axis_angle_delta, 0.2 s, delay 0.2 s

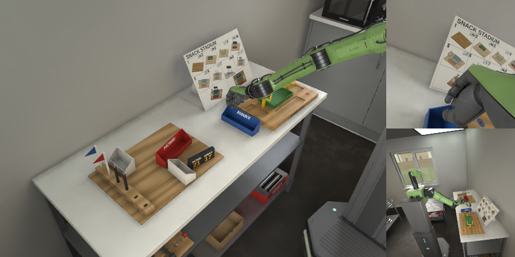R 364 -671 959, 13 -26 -96, -17 -96 23, 12, tips 15 34 124, 21 60 125, 4 61 125, -13 62 121. Base. Camera 1325 203 1917, -48 -58 -65, -77 64 0

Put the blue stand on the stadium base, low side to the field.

position: -0.9 0.3 -0.2; rotation: 0.06 -0.38 -0.93 17.6; gripper: 1.2; thumb: 0.0 0.0 0.0; index: 0.0 0.0 0.1; middle: 0.0 0.1 -0.1; ring: 0.0 0.0 0.0
base: 0.0 0.0 0.0
